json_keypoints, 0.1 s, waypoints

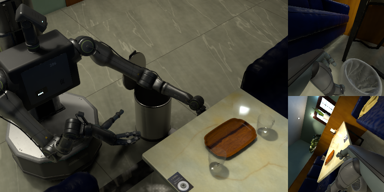R 692 107 774, 11 99 3, 98 -10 -15, 114, tips 18 -13 147, 25 124 148, 5 125 149, -15 125 145, -33 123 122. L 779 614 303, 39 -51 -77, -72 -69 8, 46, tips 18 -12 148, 18 -100 149, 7 -52 88, -12 -48 79, -26 -46 71. Camera 1541 -481 1945, -56 45 -70, 64 77 -2
{"right": {"points": [679.5, -11.8, 770.9, 626.3, 114.2, 784.5, 758.2, 100.7, 763.8], "thumb": [17.8, -12.7, 147.0], "index": [25.1, 124.1, 148.4], "middle": [4.7, 124.6, 149.1], "ring": [-14.9, 125.1, 144.7], "little": [-33.4, 123.0, 122.4]}, "left": {"points": [731.8, 675.3, 394.9, 754.8, 591.7, 305.5, 802.7, 637.2, 299.9], "thumb": [18.3, -11.6, 148.0], "index": [18.0, -99.6, 149.2], "middle": [7.2, -51.8, 88.4], "ring": [-11.8, -47.6, 78.8], "little": [-25.6, -46.5, 71.0]}}

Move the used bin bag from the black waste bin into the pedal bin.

{"right": {"points": [679.2, -11.8, 770.0, 625.9, 114.1, 783.9, 757.8, 100.8, 763.3]}, "left": {"points": [728.3, 676.2, 368.5, 755.4, 595.1, 278.1, 802.2, 641.5, 274.6], "thumb": [18.3, -11.0, 147.9], "index": [18.1, -99.2, 149.2], "middle": [7.1, -51.8, 88.7], "ring": [-11.9, -47.7, 77.8], "little": [-24.9, -46.6, 70.5]}}
